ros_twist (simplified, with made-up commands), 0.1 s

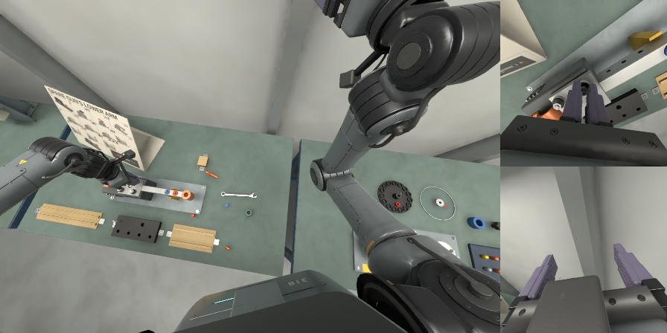R 538 -240 669, 99 0 -14, 0 -100 0, 94. L 469 424 152, 0 0 -100, -92 -40 0, 12. Base. Camera 211 -11 825, 30 -7 -95, -21 -98 0

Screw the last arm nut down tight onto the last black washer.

right_twist: {linear: {x: 0.000, y: 0.000, z: 0.000}, angular: {x: 0.00, y: 0.00, z: 0.00}}
right_gripper: {position: 0.094}
left_twist: {linear: {x: 0.000, y: 0.004, z: 0.000}, angular: {x: 0.01, y: 0.03, z: -1.11}}
left_gripper: {position: 0.027}
cmd_vel: {linear: {x: 0.000, y: 0.000}, angular: {z: 0.00}}
